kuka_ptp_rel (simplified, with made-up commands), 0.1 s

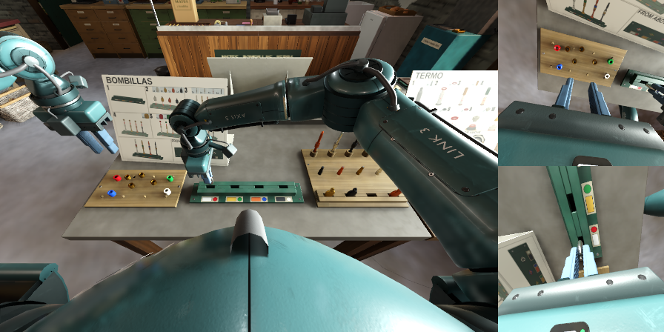R joints 95 -10 -106 76 -81 75 -7, 407 127 81, 0 0 -100, -100 0 0, 10. L joints 107 73 -101 105 -84 95 -148, 421 377 190, 0 1 -100, 0 -100 -1, 30. Torso joints 368. Base. Head 0 50. Camera 106 0 492, 64 0 -77, 0 -100 0

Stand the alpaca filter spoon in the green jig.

R: PTP_REL {A1 -0.31, A2 -0.10, A3 -0.23, A4 -0.15, A5 -0.21, A6 -0.23, A7 -0.01}
R: GRIP(6.9)
